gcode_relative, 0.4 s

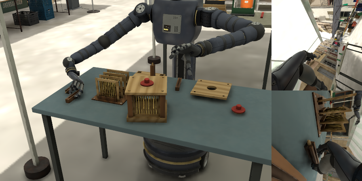R 664 -388 19, 72 7 -69, -9 100 0, 25, tips 15 27 125, 24 67 125, 6 67 125, -10 40 66, -21 39 59. L 712 300 333, 90 20 -40, -44 52 -73, 96, tips 15 12 123, 21 -106 124, 4 -106 125, -13 -107 122, -28 -104 102. Base. Camera 1791 718 783, -77 -46 -44, -49 87 -5

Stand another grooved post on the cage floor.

T1 G91 G1 X0.3 Y-0.4 Z-0.5 A0.0 B0.0 C0.0 S6.5
T1 M100 (thumb) 0.0 6.1 -1.4
T1 M100 (index) -0.3 -2.2 -0.6
T1 M100 (middle) 0.0 -2.5 -0.4
T1 M100 (ring) 0.0 0.0 -1.2
